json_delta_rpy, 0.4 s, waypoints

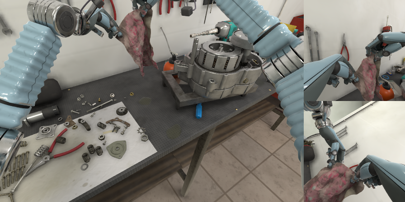R 726 -189 1229, 49 11 -86, 57 70 42, 0, tips 17 83 125, 18 95 128, 6 70 80, -10 65 58, -22 62 51. L 707 -99 1174, 6 -66 -75, -97 13 -19, 0, tips 18 -82 125, 18 -97 128, 6 -76 104, -12 -83 106, -21 -61 53. Head -19 41. Camera 126 -27 1357, 71 -24 -66, -32 -95 0

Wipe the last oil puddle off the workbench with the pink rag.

{"right": {"position": {"x": 13.4, "y": -22.1, "z": -5.4}, "rotation": {"roll": 4.6, "pitch": 1.2, "yaw": -15.0}, "thumb": {"thumb_x": 0.9, "thumb_y": 18.8, "thumb_z": -8.6}, "index": {"index_x": 4.6, "index_y": -24.4, "index_z": -10.0}, "middle": {"middle_x": 1.1, "middle_y": -1.1, "middle_z": -3.2}, "ring": {"ring_x": -0.4, "ring_y": 0.4, "ring_z": -0.1}, "little": {"little_x": 0.7, "little_y": 0.0, "little_z": -0.2}}, "left": {"position": {"x": 11.7, "y": -6.4, "z": 14.5}, "rotation": {"roll": 8.4, "pitch": -8.9, "yaw": 1.3}, "thumb": {"thumb_x": 1.8, "thumb_y": -19.9, "thumb_z": -8.8}, "index": {"index_x": 4.7, "index_y": 24.3, "index_z": -9.4}, "middle": {"middle_x": -0.3, "middle_y": -11.1, "middle_z": 9.4}, "ring": {"ring_x": -0.1, "ring_y": -14.0, "ring_z": 7.0}, "little": {"little_x": 0.1, "little_y": 0.1, "little_z": 0.0}}}
